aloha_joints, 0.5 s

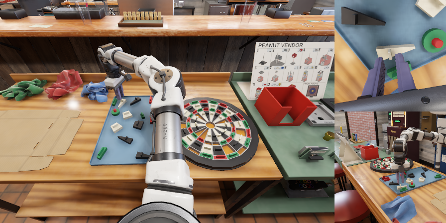R joints 16 105 -104 58 -70 87 154, 883 145 58, 0 0 -100, -92 40 0, 18. Torso joints 590. Base. Camera 251 -12 525, 71 -10 -69, -14 -99 0
[0.272, 1.824, -1.813, 1.015, -1.227, 1.510, 2.682, 0.16, 0.590, 0.000, 0.000, 0.000]

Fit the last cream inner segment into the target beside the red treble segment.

[0.279, 1.805, -1.822, 1.033, -1.238, 1.484, 2.687, 0.16, 0.590, 0.000, 0.000, 0.000]
